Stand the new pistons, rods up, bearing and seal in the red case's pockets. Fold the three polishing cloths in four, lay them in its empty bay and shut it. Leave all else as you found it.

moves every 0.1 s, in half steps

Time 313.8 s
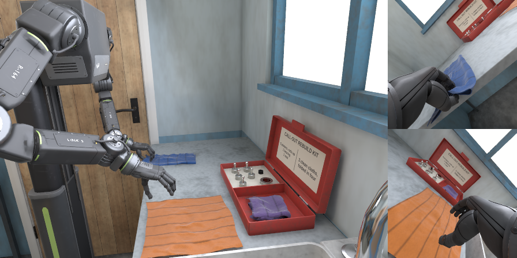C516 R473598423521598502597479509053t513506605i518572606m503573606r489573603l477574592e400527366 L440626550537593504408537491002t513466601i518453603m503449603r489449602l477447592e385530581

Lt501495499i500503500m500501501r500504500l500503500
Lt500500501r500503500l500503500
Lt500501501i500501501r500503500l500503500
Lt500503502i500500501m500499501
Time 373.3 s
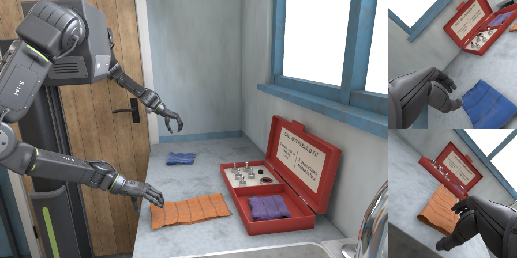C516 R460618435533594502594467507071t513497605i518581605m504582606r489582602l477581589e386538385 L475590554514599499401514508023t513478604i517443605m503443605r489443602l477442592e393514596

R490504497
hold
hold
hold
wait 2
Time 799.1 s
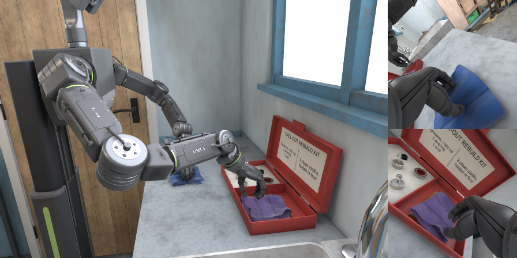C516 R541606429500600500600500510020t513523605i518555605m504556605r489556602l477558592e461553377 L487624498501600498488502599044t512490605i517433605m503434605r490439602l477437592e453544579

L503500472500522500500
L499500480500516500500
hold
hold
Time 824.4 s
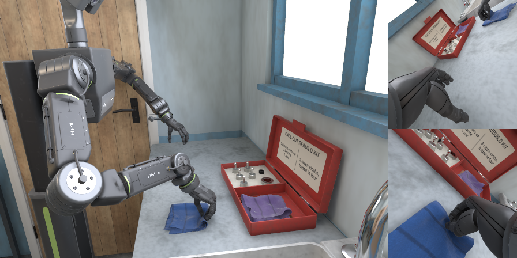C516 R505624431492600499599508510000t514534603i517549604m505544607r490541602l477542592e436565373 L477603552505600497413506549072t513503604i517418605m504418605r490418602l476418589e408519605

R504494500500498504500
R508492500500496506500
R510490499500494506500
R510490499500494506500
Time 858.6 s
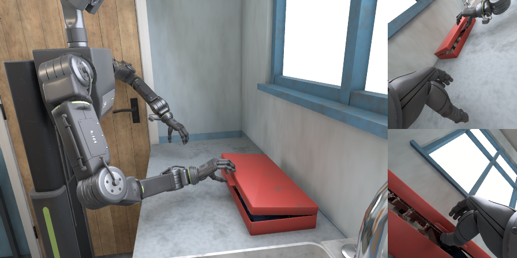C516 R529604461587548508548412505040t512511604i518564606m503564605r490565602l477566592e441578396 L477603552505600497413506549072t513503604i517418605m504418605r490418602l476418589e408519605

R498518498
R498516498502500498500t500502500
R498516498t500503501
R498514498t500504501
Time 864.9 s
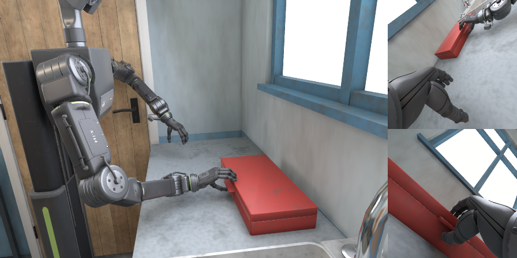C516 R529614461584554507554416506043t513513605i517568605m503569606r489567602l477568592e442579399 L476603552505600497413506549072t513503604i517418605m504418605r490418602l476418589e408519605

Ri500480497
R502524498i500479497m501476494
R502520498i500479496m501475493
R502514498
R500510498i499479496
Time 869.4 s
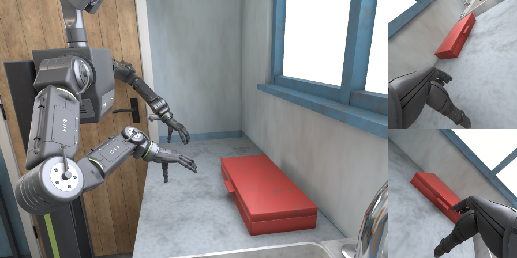C516 R486595445530595506593469517080t512489603i517585605m503589605r490590603l476587586e429558365 L477603552505600497413506549081t512511603i517413605m504411605r490410602l476412586e408519605

hold
hold
hold
hold
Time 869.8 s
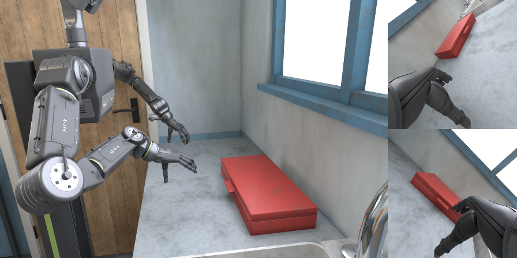C516 R486595445530595506593469517080t512489603i517585605m503589605r490590603l476587586e429558365 L477603552505600497413506549081t512511603i517413605m504411605r490410602l476412586e408519605

hold
hold
hold
hold
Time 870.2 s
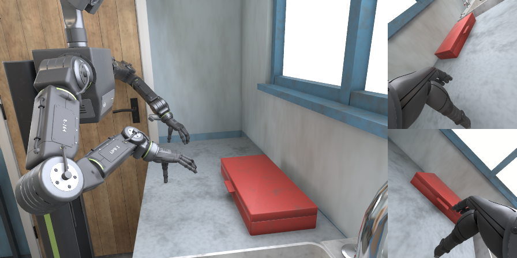C516 R486595445530595506593469517080t512489603i517585605m503589605r490590603l476587586e429558365 L477603552505600497413506549081t512511603i517413605m504411605r490410602l476412586e408519605

done
